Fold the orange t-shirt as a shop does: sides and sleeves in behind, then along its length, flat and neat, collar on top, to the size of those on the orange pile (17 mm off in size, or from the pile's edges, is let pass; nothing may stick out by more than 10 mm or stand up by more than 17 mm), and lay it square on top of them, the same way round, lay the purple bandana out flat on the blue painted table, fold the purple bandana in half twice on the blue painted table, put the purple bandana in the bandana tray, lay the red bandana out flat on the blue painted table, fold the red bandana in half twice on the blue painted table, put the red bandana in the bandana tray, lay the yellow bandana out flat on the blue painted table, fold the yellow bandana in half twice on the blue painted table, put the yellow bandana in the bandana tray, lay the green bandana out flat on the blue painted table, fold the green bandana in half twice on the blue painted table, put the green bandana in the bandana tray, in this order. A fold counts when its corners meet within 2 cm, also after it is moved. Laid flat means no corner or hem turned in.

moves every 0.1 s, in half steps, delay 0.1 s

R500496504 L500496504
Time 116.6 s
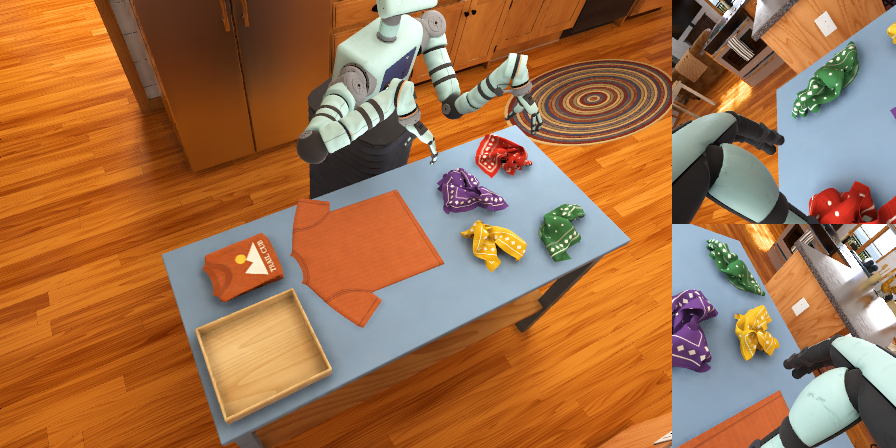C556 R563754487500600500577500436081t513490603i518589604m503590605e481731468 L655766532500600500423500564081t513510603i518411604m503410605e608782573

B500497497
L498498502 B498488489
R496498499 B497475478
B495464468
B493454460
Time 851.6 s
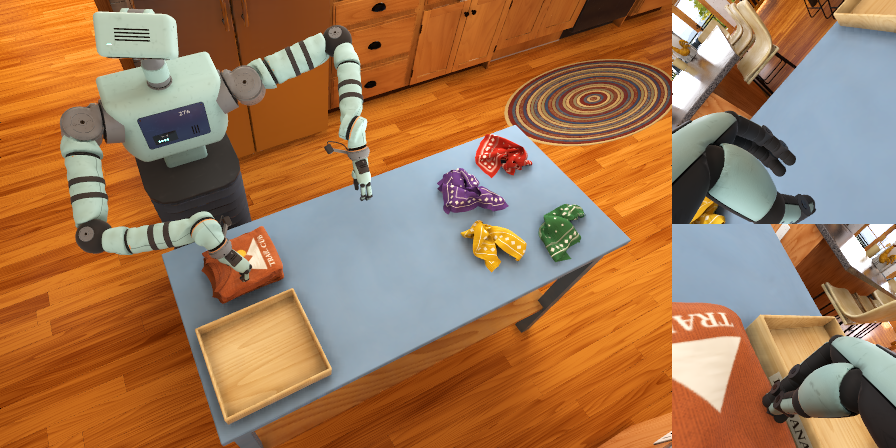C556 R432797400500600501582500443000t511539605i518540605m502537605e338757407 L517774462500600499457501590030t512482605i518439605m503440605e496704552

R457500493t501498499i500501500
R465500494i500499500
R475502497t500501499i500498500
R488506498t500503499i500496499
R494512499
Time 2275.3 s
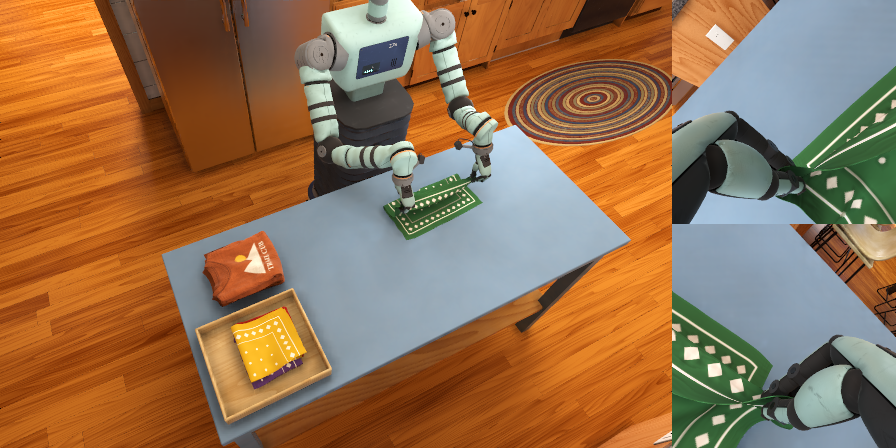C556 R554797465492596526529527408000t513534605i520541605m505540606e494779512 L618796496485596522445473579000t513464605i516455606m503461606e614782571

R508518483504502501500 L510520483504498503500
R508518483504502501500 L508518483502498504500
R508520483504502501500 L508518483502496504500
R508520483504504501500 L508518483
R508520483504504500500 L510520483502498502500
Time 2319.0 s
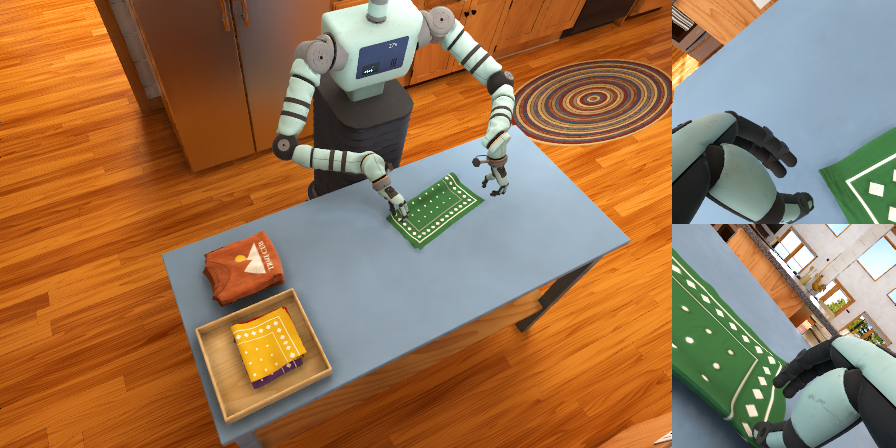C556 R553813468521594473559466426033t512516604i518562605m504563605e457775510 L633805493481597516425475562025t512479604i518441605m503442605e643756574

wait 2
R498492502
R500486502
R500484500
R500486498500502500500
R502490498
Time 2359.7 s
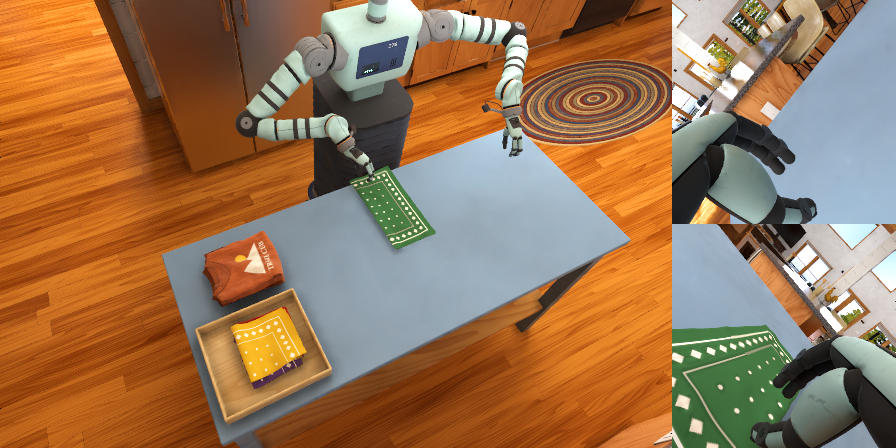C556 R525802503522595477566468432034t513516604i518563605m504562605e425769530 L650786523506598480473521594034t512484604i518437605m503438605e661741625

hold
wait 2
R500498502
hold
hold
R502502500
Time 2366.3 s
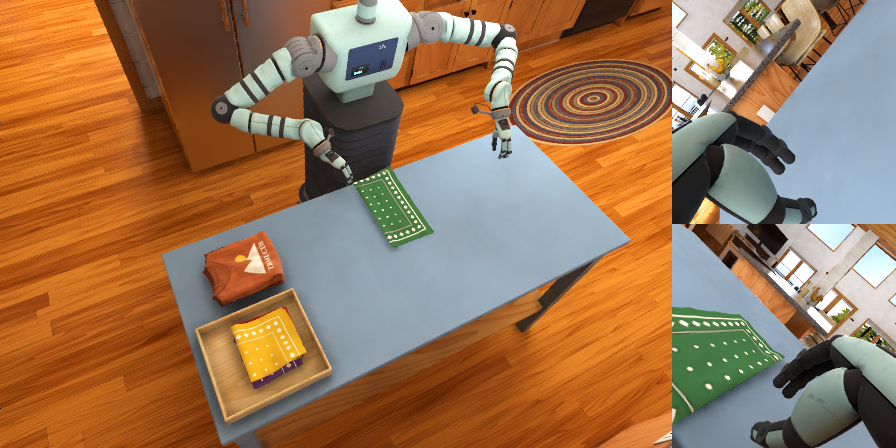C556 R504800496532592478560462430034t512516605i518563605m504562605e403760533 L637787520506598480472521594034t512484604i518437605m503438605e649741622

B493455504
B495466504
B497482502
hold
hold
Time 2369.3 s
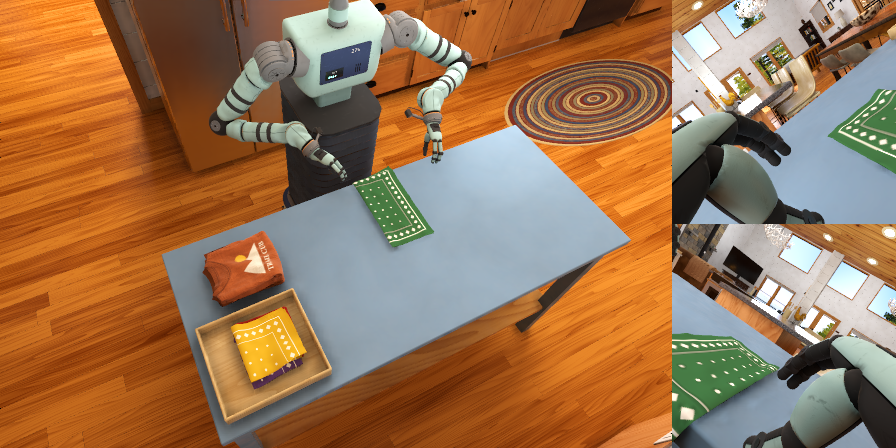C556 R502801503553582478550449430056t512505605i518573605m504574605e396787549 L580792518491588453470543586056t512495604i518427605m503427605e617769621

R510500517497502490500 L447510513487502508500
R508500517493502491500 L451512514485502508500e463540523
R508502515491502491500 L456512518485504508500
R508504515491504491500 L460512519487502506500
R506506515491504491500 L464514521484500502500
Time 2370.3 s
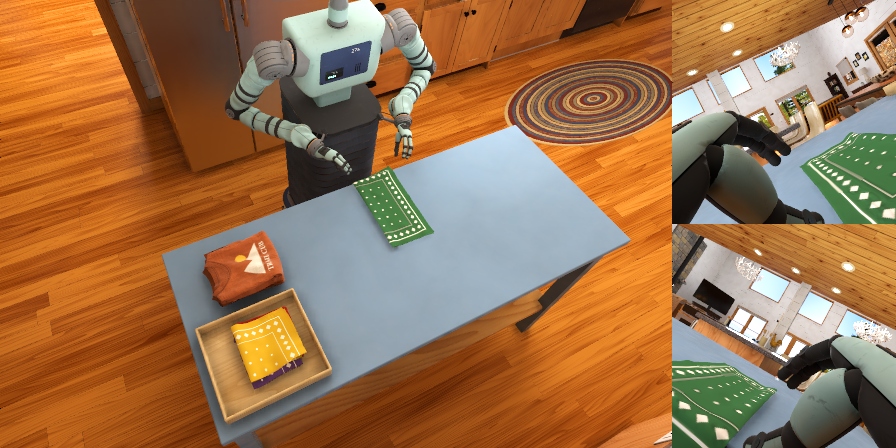C556 R508805511565567464536431437056t512505605i518573605m504574605e406793575 L557801529487569429469565569056t512495604i518427605m503427605e590790641

R505512509493504491500 L474526521483498496500
R505514509493504493500 L480526515483498496500
R505518507491502493500 L483528508487498496500
R507522507491500495500 L487532506491500493500
R509528507492500497500 L488534503491500493500
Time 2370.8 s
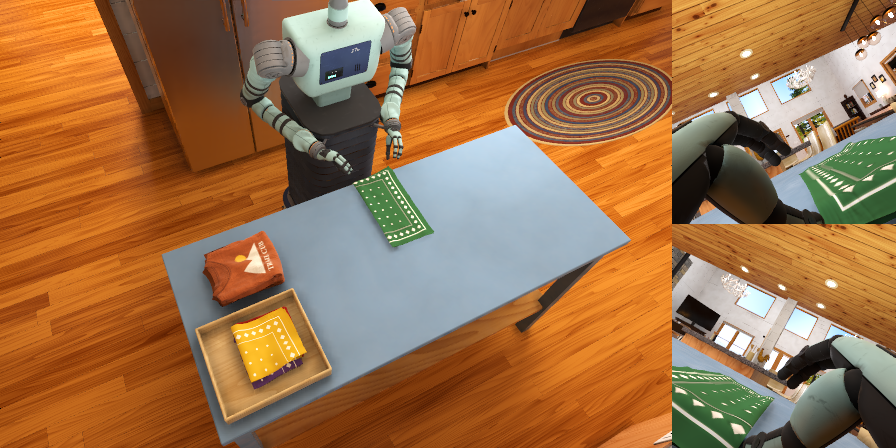C556 R509809514569558458528424442056t512505605i518573605m504574605e418793593 L551810533491558419470576558056t512495604i518427605m503427605e567793652

R509532507491500495500e557496539 L488532501491500495500
R507534507493500495500e554496530 L490528501492500497500
R507530505494500497500e538500513 L492526499492502497500
R504522503496500499500 L494520499
R500516500498500498500 L496512500498500498500
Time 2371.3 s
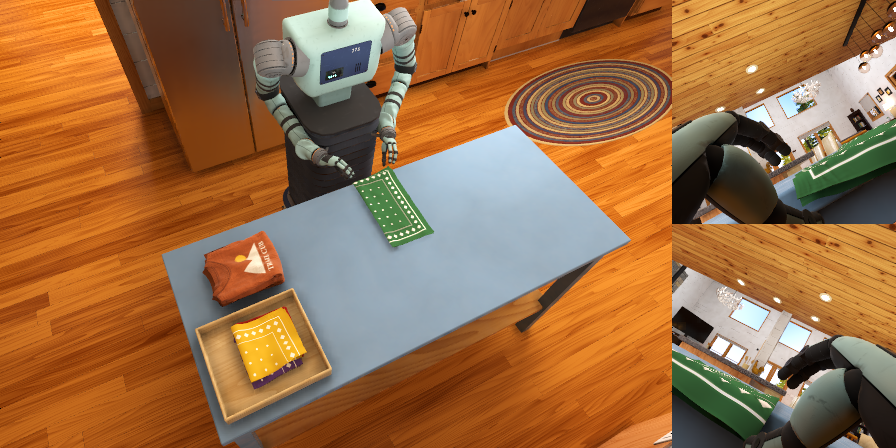C556 R512818516571552453525419448056t512505605i518573605m504574605e432792602 L548818534492552415474581552056t512495604i518427605m503427605e571794648

L498504500
R500500500
hold
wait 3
R500498498 L500498498
L501498496
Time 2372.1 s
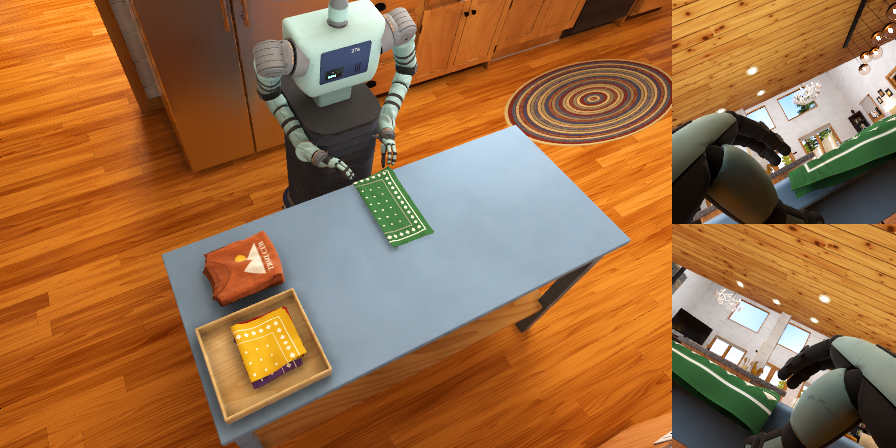C556 R512819516572552453525418448056t512505605i518573605m504574605e433792602 L548819534493551415474582551056t512495604i518427605m503427605e572794647

R500498498
hold
hold
R504498498e495504493 L498498496
R510498497e495506489 L495498493
R516498496 L492498487
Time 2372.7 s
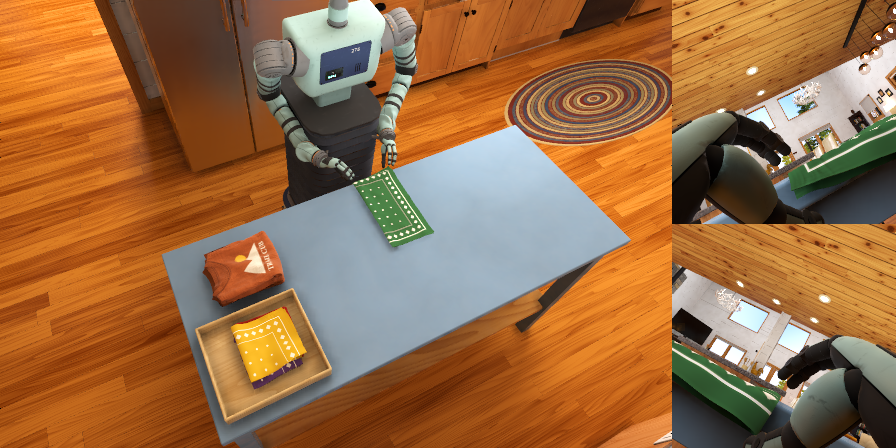C556 R512819515572552453525418448056t512505605i518573605m504574605e433793601 L548819533493551414474582551056t512495604i518427605m503427605e572795647

R520498498498498500500 L490498481
R524496497 L489498479
R524496495e504510485 L492498481
R518498496e500510486 L492498485
R512498497e501506490 L494498487
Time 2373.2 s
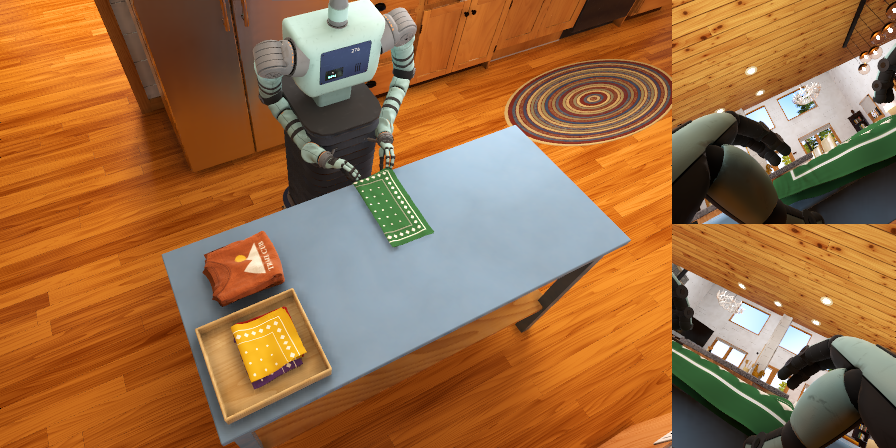C556 R518819514572551453526418449056t512505605i518573605m504574605e435795598 L546820528493551415474582551056t512495604i518427605m503427605e570797643

R508500497e499504492 L499500492
R502502498 L500502496
R500504498 L500506498
R500506498 L502506498
R500510498 L502506498
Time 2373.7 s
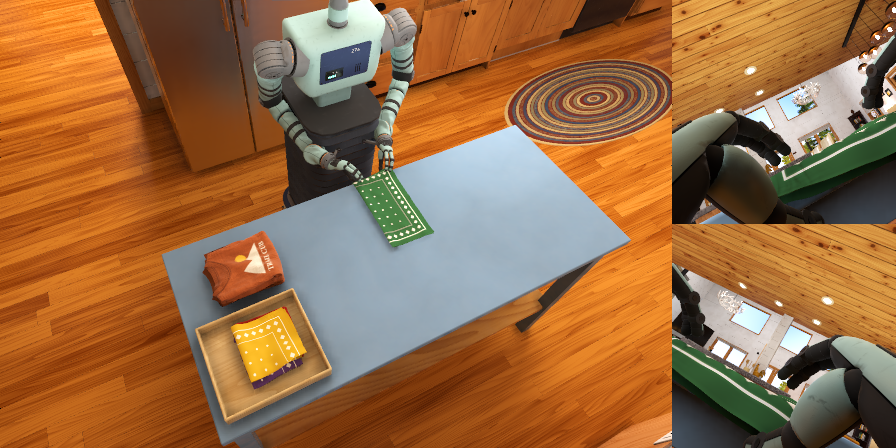C556 R519820514572551453526418449056t512505605i518573605m504574605e435796596 L545821526493551415475582551056t512495604i518427605m503427605e569798641

R500510498 L500508498
R500506498 L500506500
R500502498 L500502500
hold
hold
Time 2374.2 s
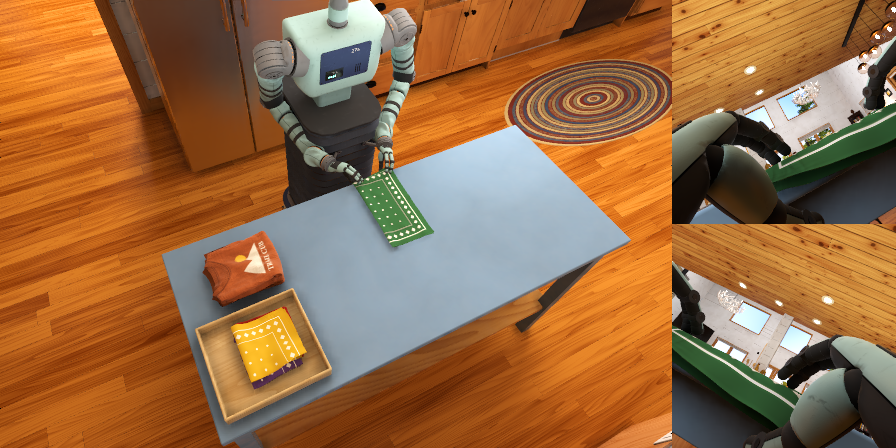C556 R520823513572551453526418449056t512505605i518573605m504574605e436796595 L546823526493551415474582551056t512495604i518427605m503427605e570799640

R500498500
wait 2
L498500500
R500500500
L500500498
R500498500502500500500 L500500498500500498500
hold
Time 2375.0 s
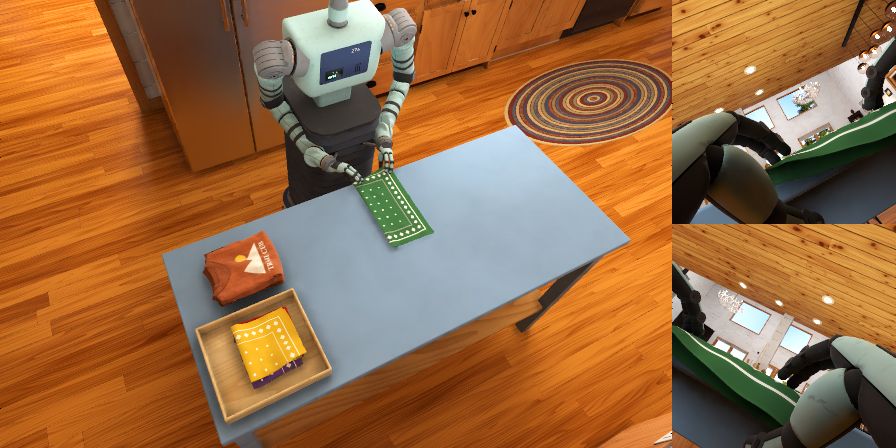C556 R520823513572551453526418449056t512505605i518573605m504574605e436796595 L545823526493551415474582551056t512495604i518427605m503427605e570799640

R498500500
hold
R500498498 L500500500
hold
R500498498 L500500498
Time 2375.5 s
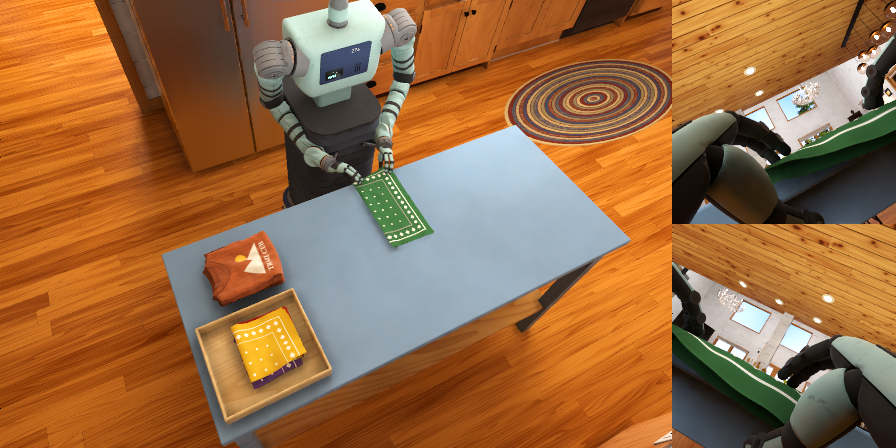C556 R520823513572552454526418449056t512505605i518573605m504574605e436796595 L545823526493551414475582551056t512495604i518427605m503426605e570799640

R501500496 L500498496
R503500494 L501498496
R503498494 L501498494
R503498494 L501500494
R503500494 L501500494m500502501
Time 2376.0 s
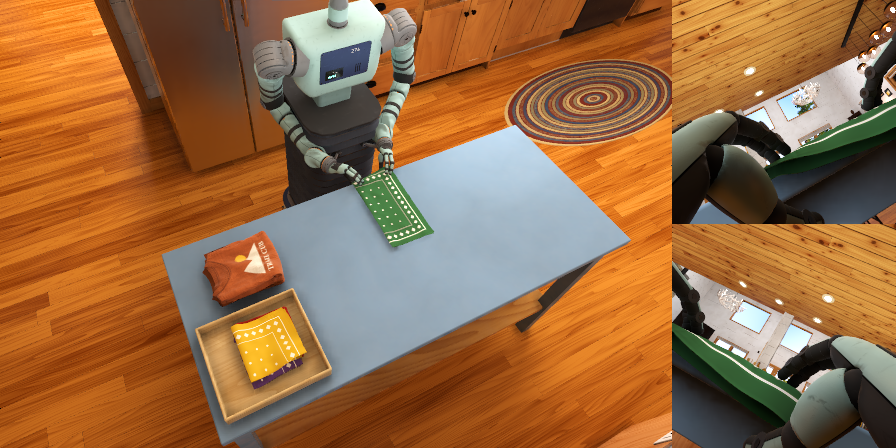C556 R520823512572552454526418449056t512505605i518573605m504574605e436797594 L546824525493551414475582551056t512495604i518427605m504425605e570799639

R503500494 L501500496
R501498496 L501500496
R501498496m499499500
L502498498m500504500
hold
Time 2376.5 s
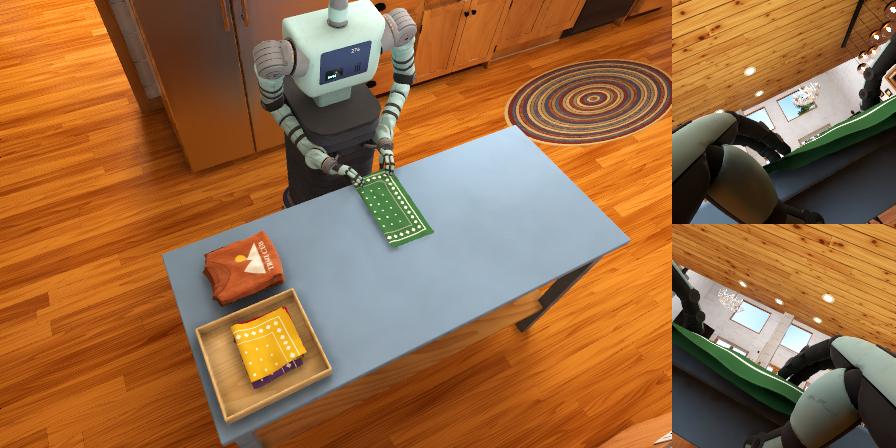C556 R521824511572552454526418449056t512505605i518573605m504574605e437798593 L546824524494551414475582551057t512495604i518427605m504425606e570799638

Rm500499500 L500500498
hold
Lm499504499
hold
R500496498 L500498500
R500494498 L500496500m499505500
R500492500500502500500 L500492500502500502500
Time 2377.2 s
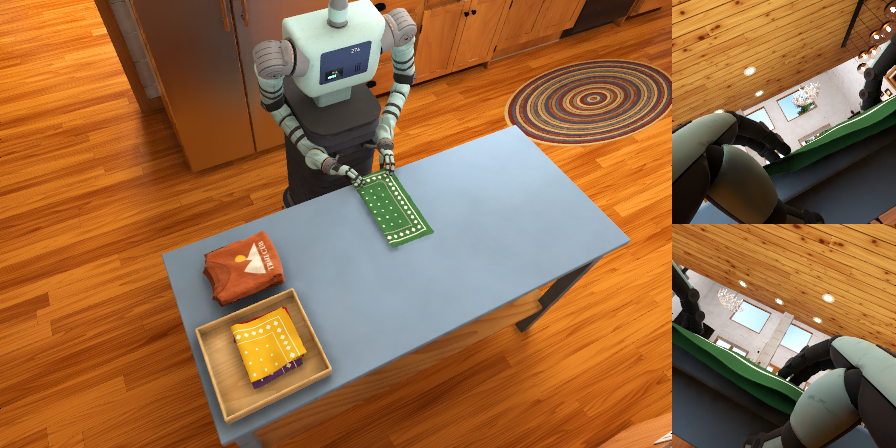C556 R521823511572552454526418449056t512505605i518573605m503574605e437798593 L546823524493551414475582551056t512495604i518427605m503426605e570799638

R500490500e492500497 L502490500
R500490498e487502494 L502490502
R498490496e494500497 L502492500m500501500
L502492498m501497500
R498496496 L502494498
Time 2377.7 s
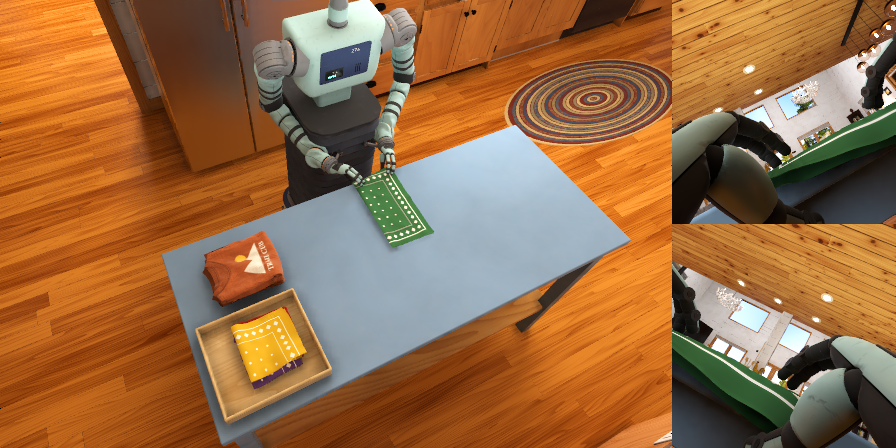C556 R521821510572552453525418448056t512505605i518573605m503573605e435798592 L547822524493552415475582552054t512495604i518427605m503430605e570799639

R497498492 L504496498
R495496491 L507496495
R495496493 L507496493m500499500
R495498493 L505496493
R497498492 L503496496
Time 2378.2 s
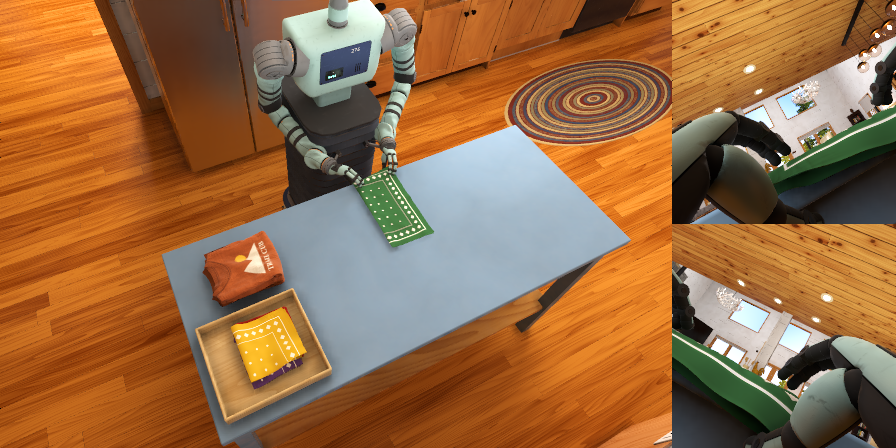C556 R520821508572552453525418448056t512505605i518573605m503573605e435798591 L548821523493552415475582552056t512495604i518427605m504427605e571799639

R497498494 L504498498
L502498498
hold
hold
R495496505
R491496509
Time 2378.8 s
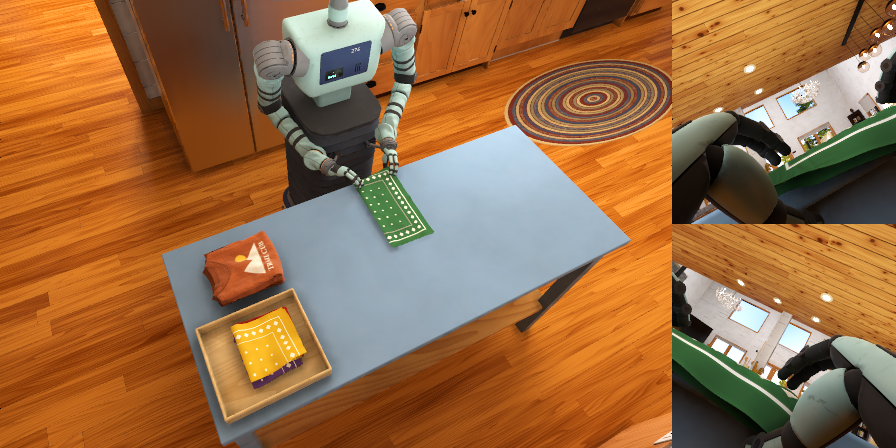C556 R520821507572552453525418448056t512505605i518573605m503573605e434799590 L549821522493552415475582552056t512495604i518427605m504426605e571799638

R486498514
R480498519
R478496521
R478496519
R480496515
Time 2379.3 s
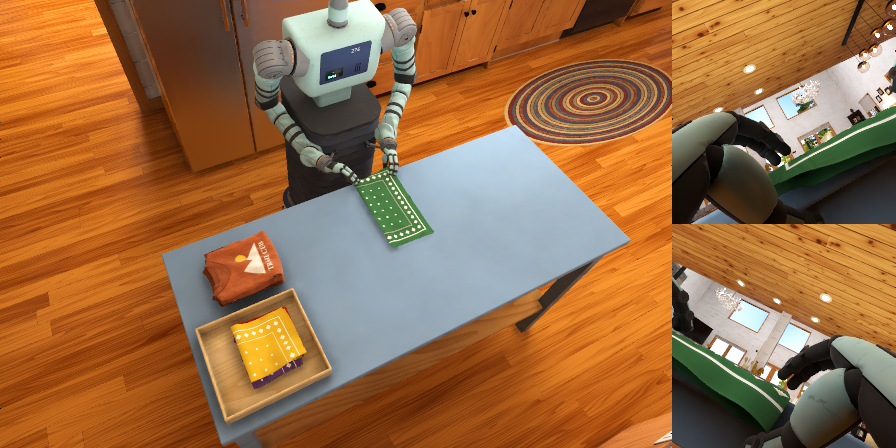C556 R515821512572552453525418448056t512505605i518573605m503573605e431796594 L549821522493552415475582552056t512495604i518427605m504426605e571799638

R485496510
R490490503502500502500
R494484497
R493476495504498501500
R495468495506498503500
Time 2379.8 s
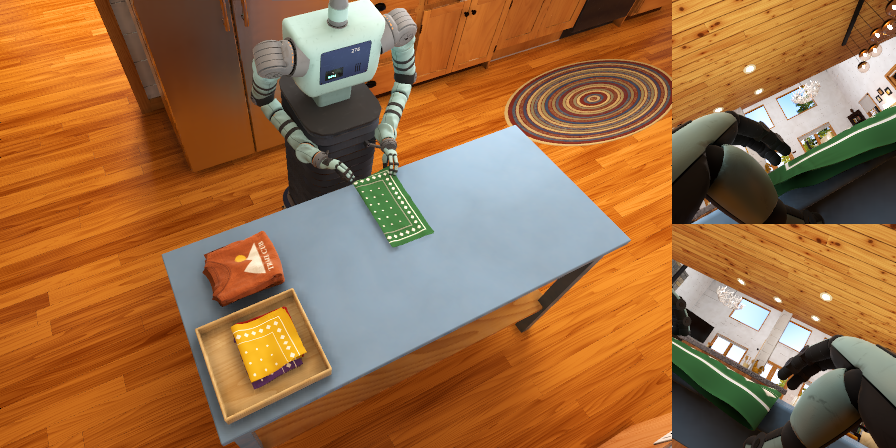C556 R512819514571553454526419448056t512505605i518573605m503573605e427794596 L549821522493552415475582552056t512495604i518427605m504426605e571799638

R495462495507498505500
R495458495507498505500
R499456492509498507500
R499458492509498507500
R499464492509498507500
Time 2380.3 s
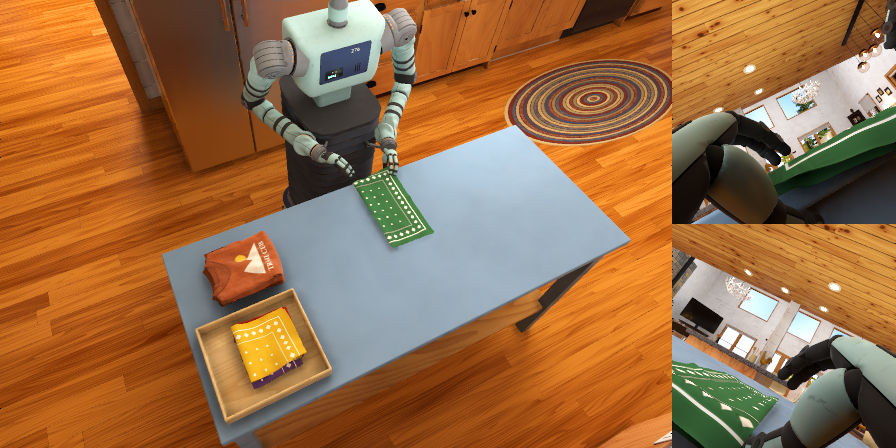C556 R511809512569560459531424442056t512505605i518573605m503573605e417794589 L549821522493552415475582552056t512495604i518427605m504426605e571799638

R501468492509500507500t500502500i500497500m500497500
R507474489509500507500t500508500i500491500m500492500
R510478483509500509500t500501500i500499500m500498500
R515480474509500511500t500506500i500496500m500499500e499518428
R522480465509500511500t500501500i500498500m500498500e510520416
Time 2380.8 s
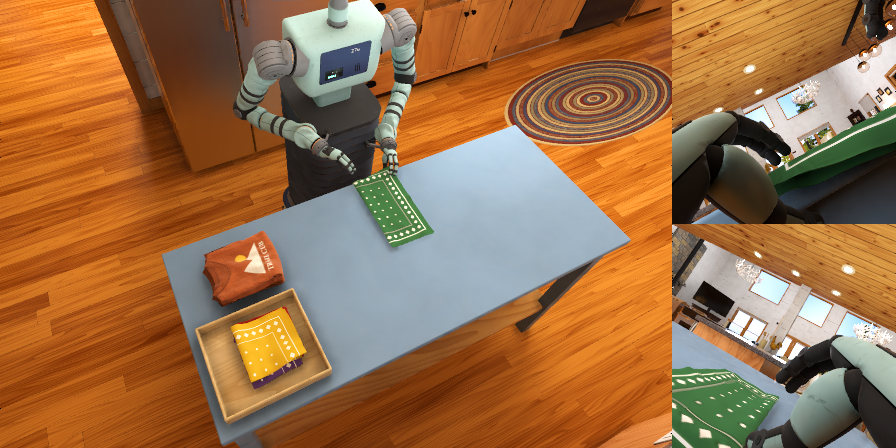C556 R511802509565568465537432436046t512509605i518568605m503568605e412796577 L549821522493552415475582552056t512495604i518427605m504426605e571799638

R527480456510500513500t500504500i500495500m500495500e526520414
R530480452510500515500t500504500i500495500e538518413
R532482448510500515500t500504500m500495500e546516414
R534484445512500513500t500504500m500497500
R533486443512500513500t500505500i500497500
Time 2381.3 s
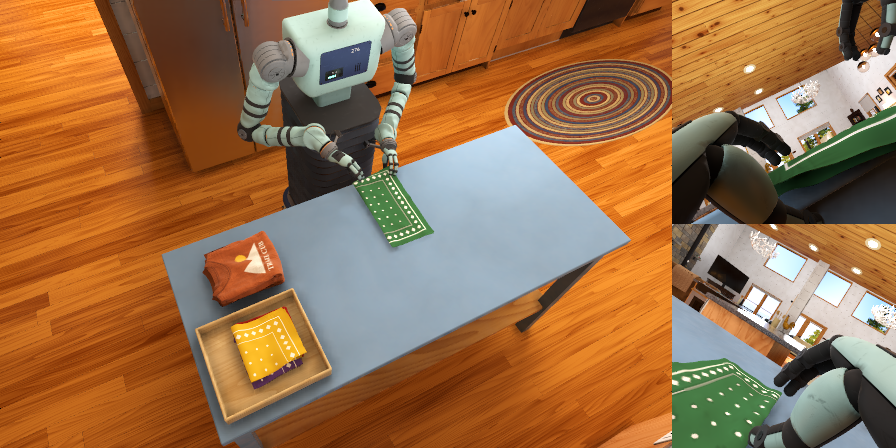C556 R519798497555579473545444430038t513513605i518564605m503565605e420801553 L549821522493552415475582552056t512495604i518427605m504426605e571799638

R533488443510500513500t500501500i500499500
R534488447507500511500t500504500i500497500m500498500
R532492452507500509500t500499500i500501500m500500501
R533496454505500507500m500501500
R535500455505502507500t500499500m500501500
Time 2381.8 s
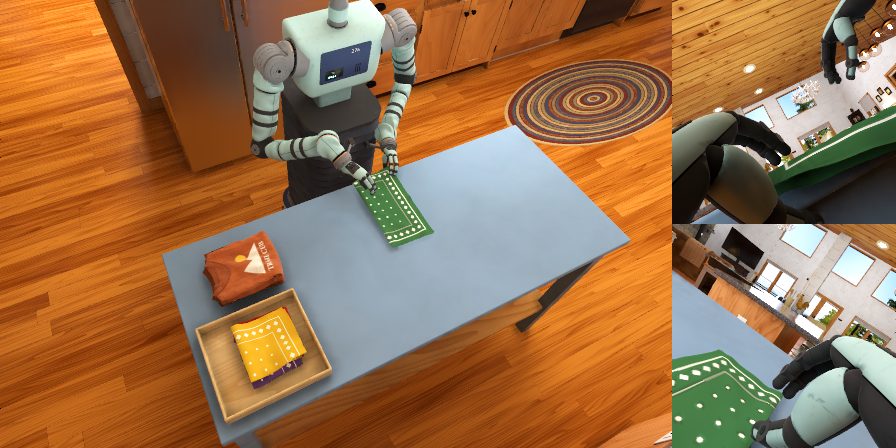C556 R528796482547586481550456426032t513517605i517561605m504562605e434801534 L549821522493552415475582552056t512495604i518427605m504426605e571799638

R536504453505502507500
R540508453505502507500
R542512452505502507500
R542514452505502507500e543476456
R545514454503502508500
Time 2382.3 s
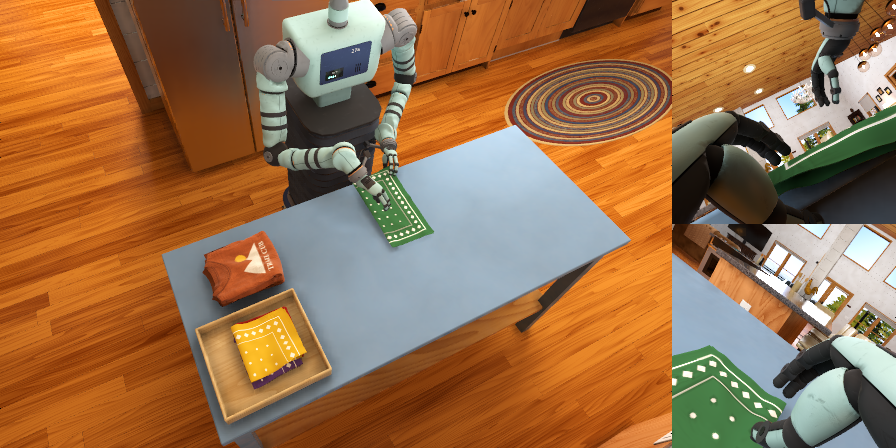C556 R539799469540591485552464423034t512516605i518563605m503563605e447797522 L549821522493552415475582552056t512495604i518427605m504426605e571799638

R543518454503500506500
R541520459503500506500
R540518463502502504500
R534518468502502504500
R527518472
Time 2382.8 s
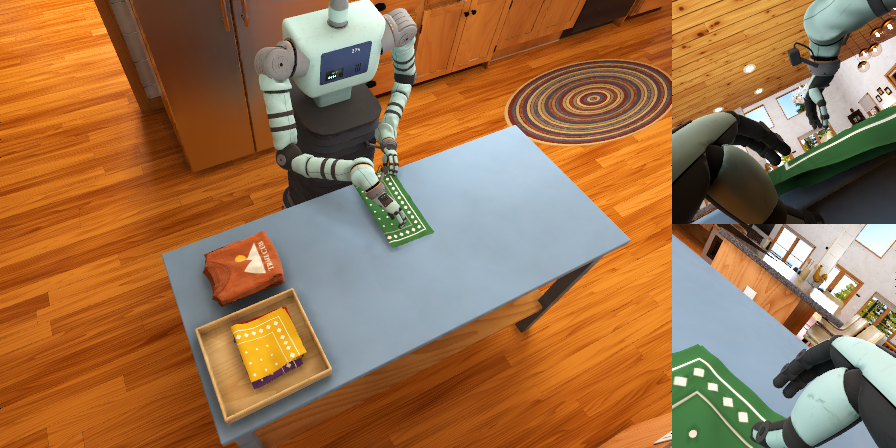C556 R551805456534593489554471421034t512516605i518563605m503563605e460790512 L549821522493552415475582552056t512495604i518427605m504426605e571799638

R522516479500500502500e520482481
R514514486e512482480
R509512491e504486485
R505510495e503488490
R504510498e503494494
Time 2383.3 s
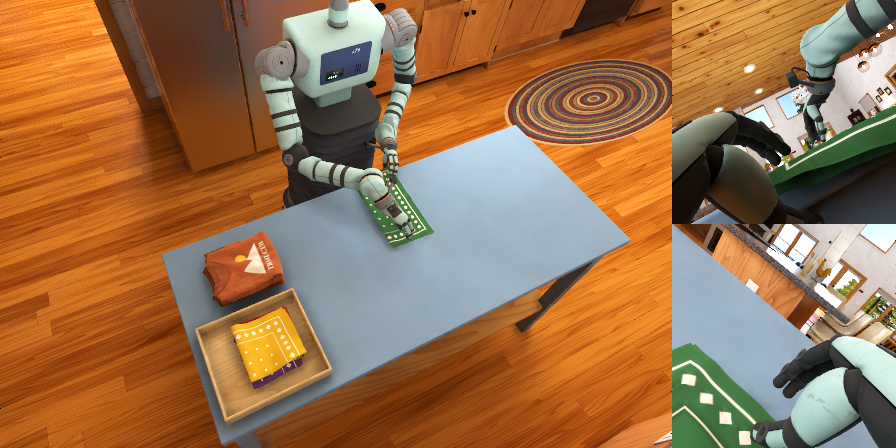C556 R557809451532594489554473420034t512516605i518563605m503563605e465785508 L549821522493552415475582552056t512495604i518427605m504426605e571799638

R504512500
R502510500
R502508498
R502504500
R500502500
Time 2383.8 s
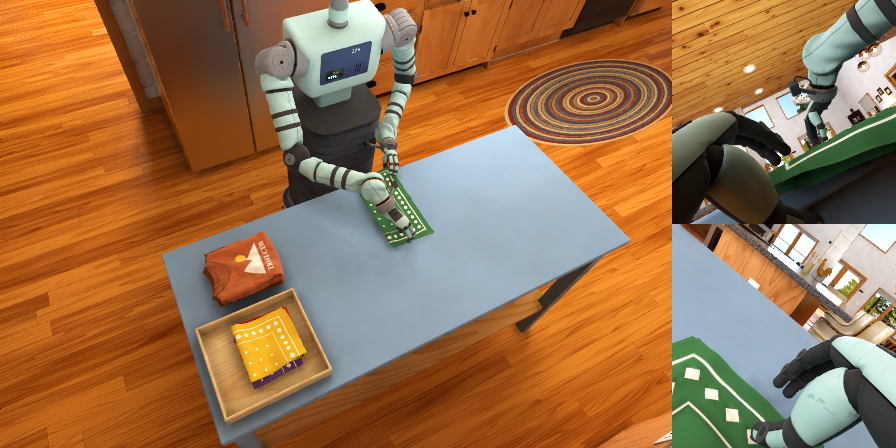C556 R558814450532594489554473420034t512516605i518563605m503563605e465784507 L549821522493552415475582552056t512495604i518427605m504426605e571799638

hold
hold
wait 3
R499496504
hold
hold
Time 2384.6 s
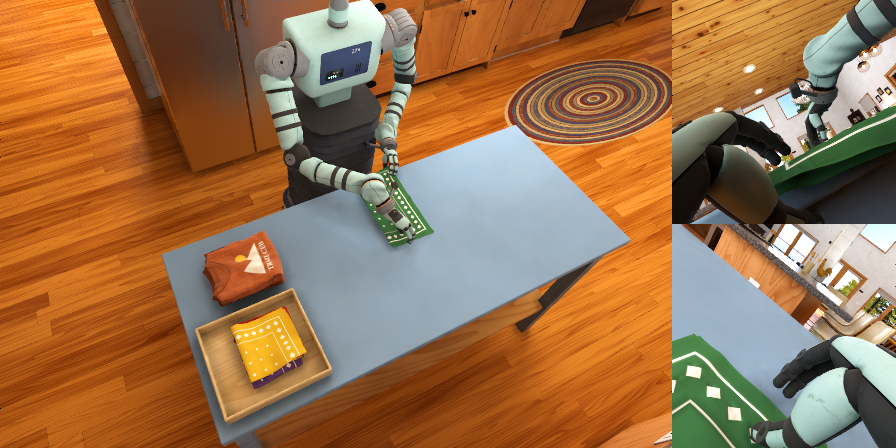C556 R558814450532594489554472420034t512516605i518563605m503563605e466784507 L549821522493552415475582552056t512495604i518427605m504426605e571799638

R498496502
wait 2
R498498502
R498500502
R498502502
R498502502
R498502502
hold
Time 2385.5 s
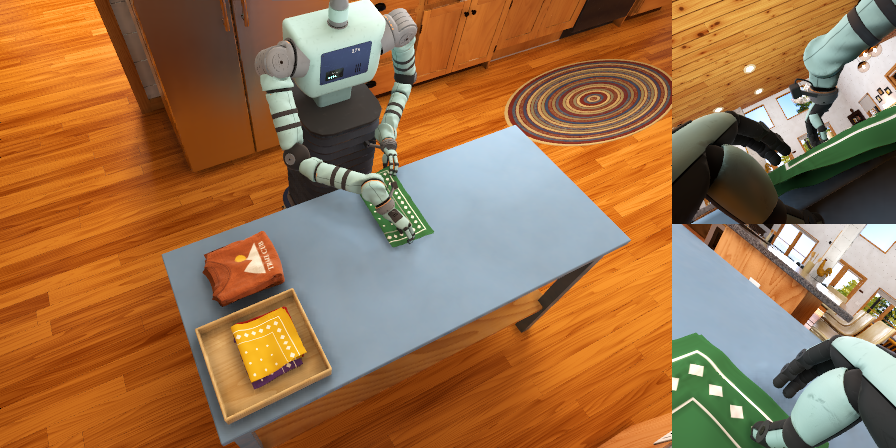C556 R558815450532594489554472420034t513517605i518563605m503563605e466784507 L549821522493552415475582552056t512495604i518427605m504426605e571799638

Rt500499500
R502500500
R504500500t500498500
R506500499
R508500499
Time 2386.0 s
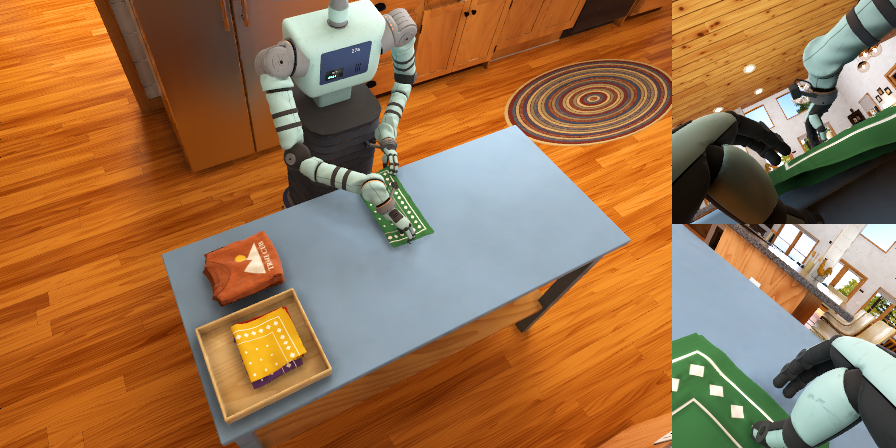C556 R559815450532594489554473420033t513517604i518563605m503563605e466784507 L549821522493552415475582552056t512495604i518427605m504426605e571799638

R508498497
R508498497
R510500497
R508500499
R506500499
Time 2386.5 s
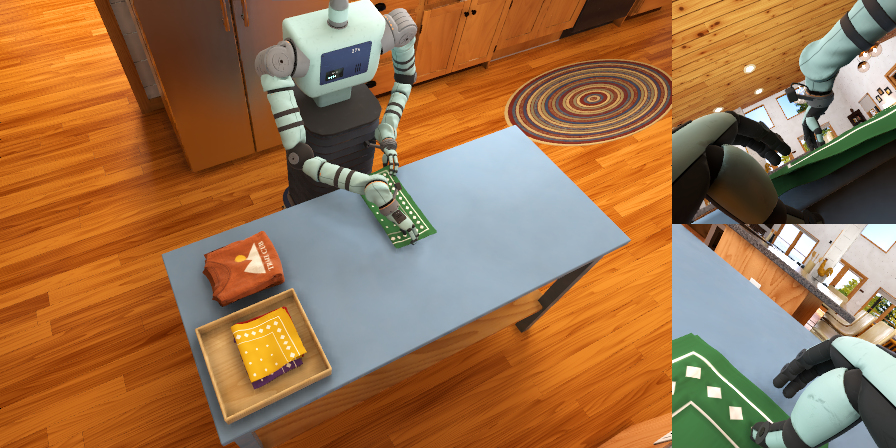C556 R561815449532594490554473420034t513516604i518563605m503563605e469783507 L549821522493552415475582552056t512495604i518427605m504426605e571799638

R504498500
R502498500
hold
R500498502
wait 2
R498494500
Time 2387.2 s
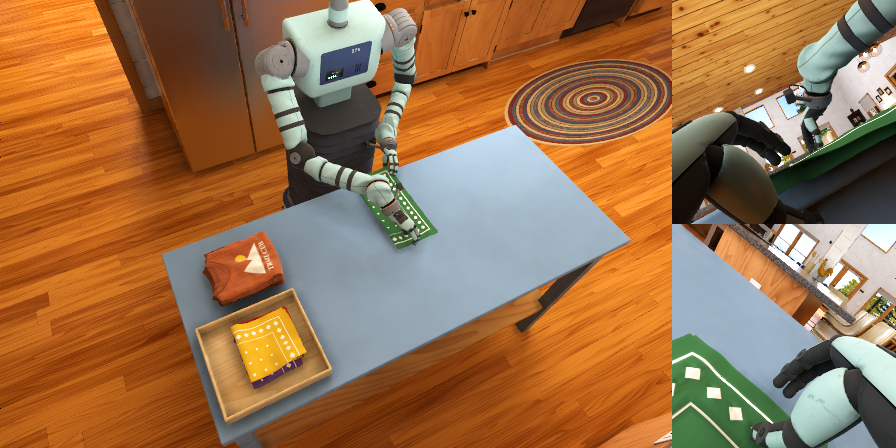C556 R562815449532594489554473420034t513516604i518563605m503563605e470782507 L549821522493552415475582552056t512495604i518427605m504426605e571799638

R498488502e495494491
R498482502
R496480502t500501500
R491478507500500498500
R483478512
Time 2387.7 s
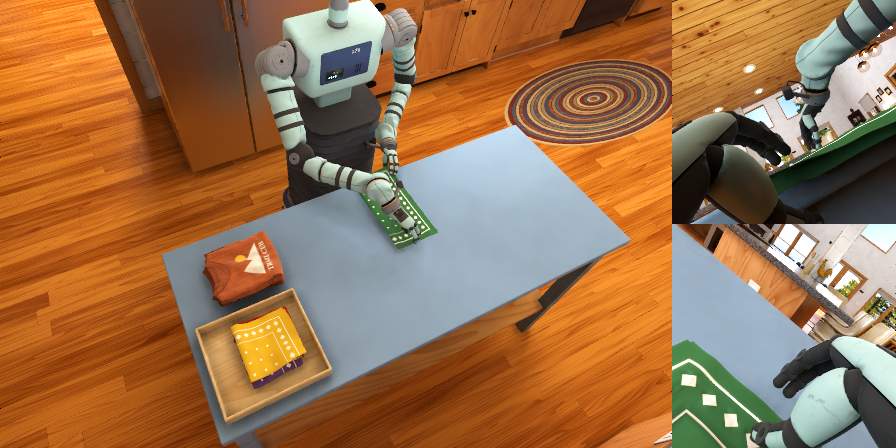C556 R562812449532594489554472421035t513515604i518563605m503563605e469781505 L549821522493552415475582552056t512495604i518427605m504426605e571799638

R474476519500500498500
R467474528498500496500
R458474535497498494500
R451474542497498494500
R445474547495500495500
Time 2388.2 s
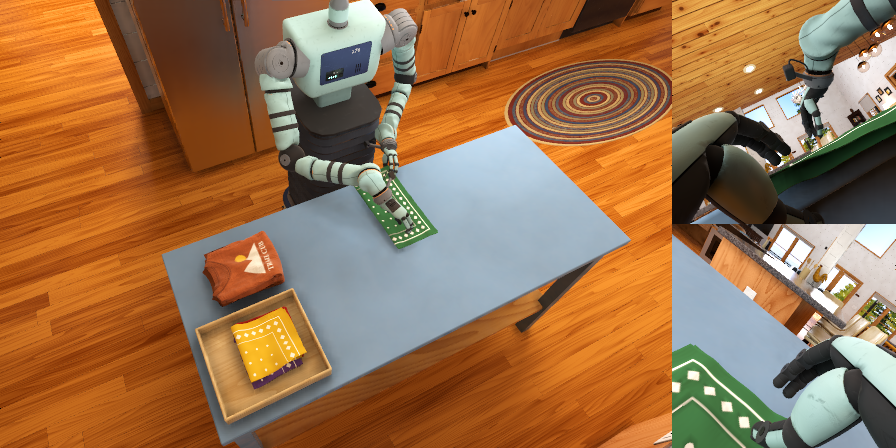C556 R556806454535593488553470421034t513516604i518563605m503563605e460787508 L549821522493552415475582552056t512495604i518427605m504426605e571799638

R442476552495500495500
R442478554495498495500e437524530
R442480556495498493500e437520532
R445482557495498493500
R449484557495498493500
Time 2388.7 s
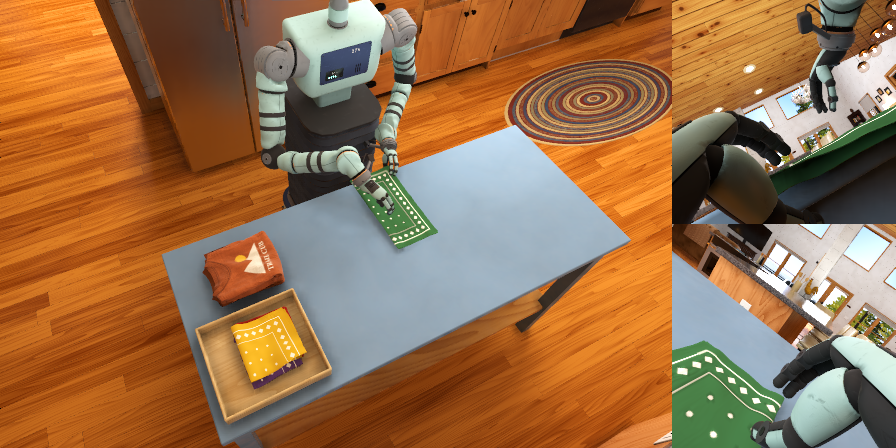C556 R539800469541590484552463423034t513516604i518563605m503563605e443794517 L549821522493552415475582552056t512495604i518427605m504426605e571799638

R455488556495498493500
R460494553495498493500t500497500i500503500m500503500
R464498553495500493500t500491500i500508500m500508500 L500498502
R466500555493500491500t500489500i500510500m500510500
R469502556493500489500i500508500m500508500
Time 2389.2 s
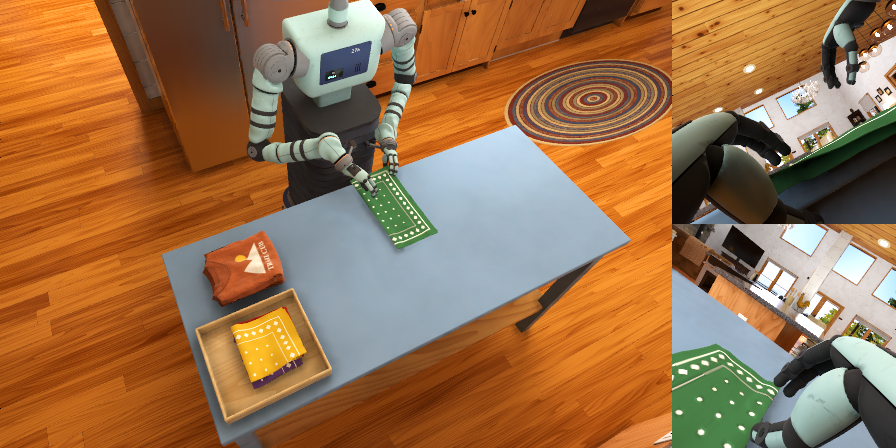C556 R527797484547586480550455426039t513514605i518565605m503565605e430799531 L549821522493552415475582552056t512495604i518427605m504426605e571799638

R467504559491500489500e450502565
R465506561490500487500 L498496502
R467506559490500487500
R469508556488500487500
R472510552488500487500 L500498502
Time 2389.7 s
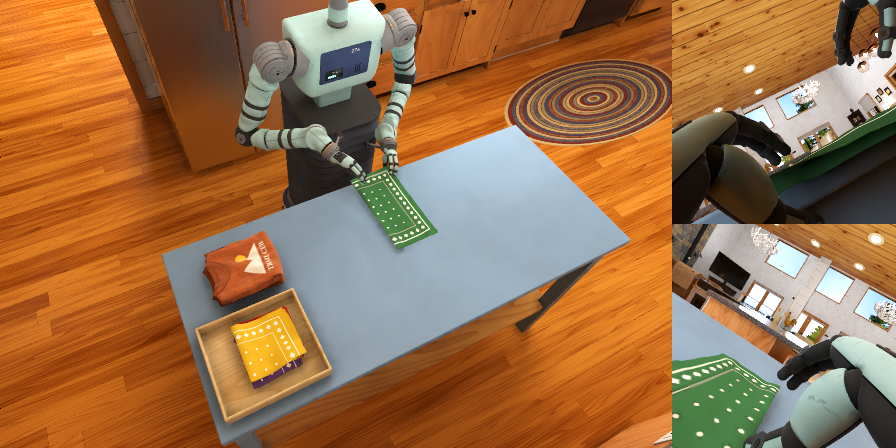C556 R518799499557578472544443430055t513505605i518573605m503573605e416800551 L549821522493552415475582552056t512495604i518427605m504426605e571799638

R476512547490500487500
R479510539490500487500
R483510528490500487500
R489514522491500489500
R494516515491500491500
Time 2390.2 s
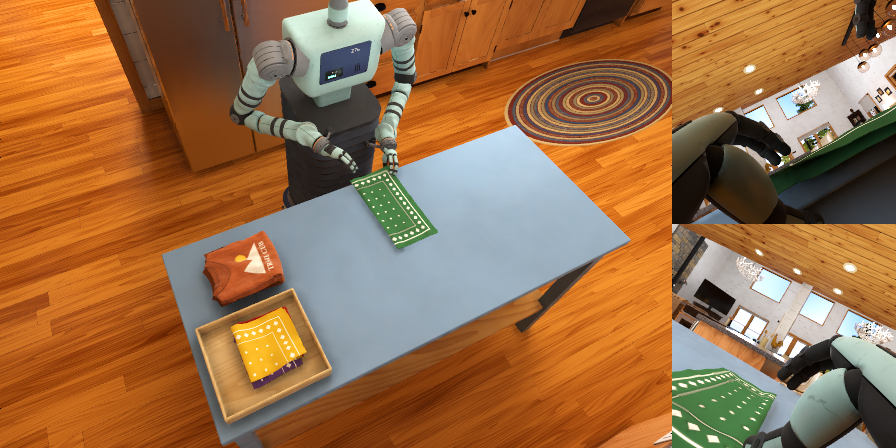C556 R512802511565567465536432437055t513505605i518573605m503573605e410796574 L549821523493552415475582552056t512495604i518427605m504426605e571799638

R495520511491502493500
R499528508491502493500
R501532508491502493500
R501536508491502493500
R501536506491502493500
